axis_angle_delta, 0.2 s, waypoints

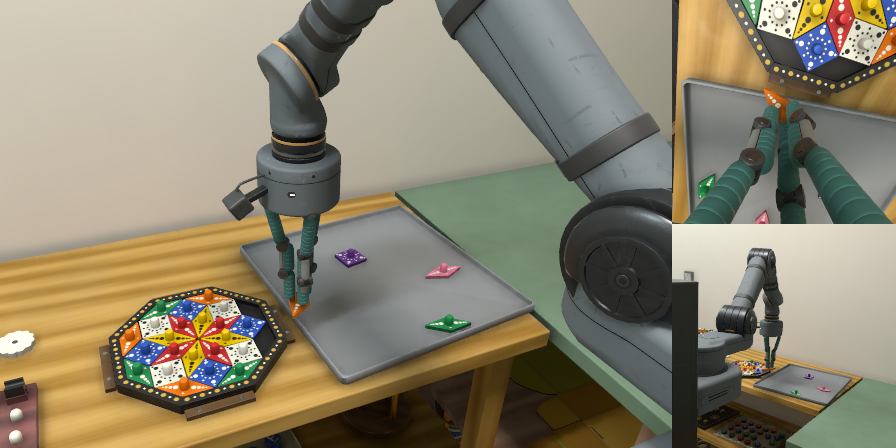R 594 136 66, 0 0 -100, 50 86 0, 11. Base. Camera -10 365 535, 79 -37 -49, -41 -91 3

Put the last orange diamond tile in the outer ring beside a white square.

position: -1.1 3.4 -0.5; rotation: 0.07 0.01 1.00 8.0; gripper: 0.8
